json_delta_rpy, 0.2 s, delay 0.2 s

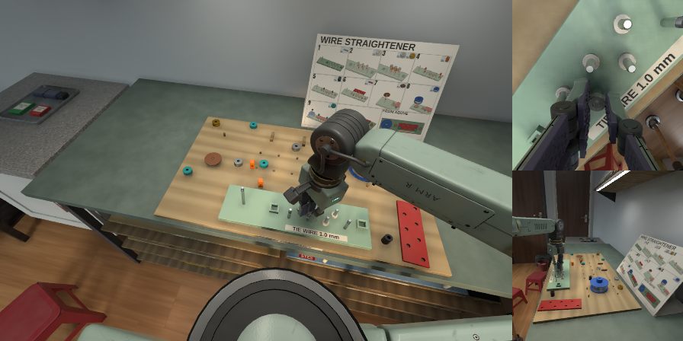R 521 -56 825, 0 0 -100, -77 -64 0, 14. Base. Camera 231 16 1315, 62 13 -77, 21 -98 0

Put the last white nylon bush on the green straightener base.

{"arm": {"position": {"x": 0.0, "y": 0.1, "z": -4.2}, "grip": 0.08}}
